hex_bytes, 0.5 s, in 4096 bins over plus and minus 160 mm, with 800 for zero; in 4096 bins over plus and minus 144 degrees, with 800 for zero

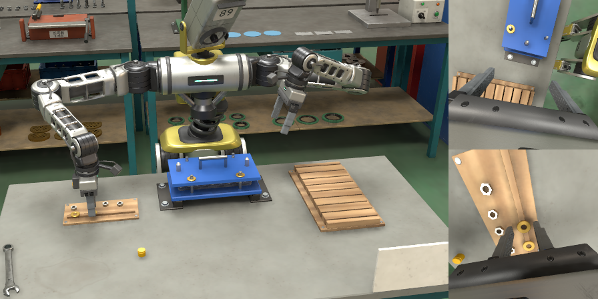R -385 967 1516, 0 100 0, 17 0 -99, 40. L 176 769 1699, -31 95 -6, -17 0 99, 110. Base. Camera 1002, 0 45 89, 100 -1 0

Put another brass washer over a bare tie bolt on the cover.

7FC7FA847800800800A3A800800800800800800011800800800
